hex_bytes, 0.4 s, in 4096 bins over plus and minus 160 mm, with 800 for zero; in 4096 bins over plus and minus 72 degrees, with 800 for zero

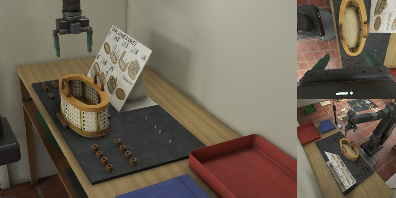R -257 492 1394, 1 100 0, 89 -1 46, 110. Base. Camera 824, 2 44 90, 100 -4 0

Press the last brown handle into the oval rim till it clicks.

69A8867B580080080000A800800800
